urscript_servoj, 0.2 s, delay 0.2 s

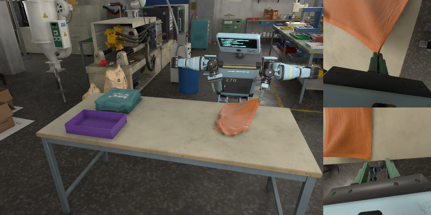R joints 141 56 -90 137 99 -76 81, 393 -154 124, 17 27 -95, 5 -96 -26, 46. L joints 133 54 -92 137 77 -76 -12, 444 164 82, 37 -18 -91, -92 10 -39, 3. Torso joints 300. Base. Camera 2165 -114 788, -87 -25 -43, -26 96 -3
servoj([2.4683, 0.9694, -1.5728, 2.3902, 1.7344, -1.3201, 1.4158]) # right
rq_move(148) # right
servoj([2.3291, 0.9392, -1.6111, 2.3853, 1.3498, -1.3330, -0.2181]) # left
rq_move(249) # left
set_torso([0.300])
set_base([0.000, 0.000, 0.0000])

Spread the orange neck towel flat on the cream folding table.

servoj([2.4721, 0.9685, -1.5701, 2.3894, 1.7389, -1.3231, 1.4161]) # right
servoj([2.3171, 1.0601, -1.6190, 2.3255, 1.4000, -1.2702, -0.4551]) # left
rq_move(254) # left
set_torso([0.299])
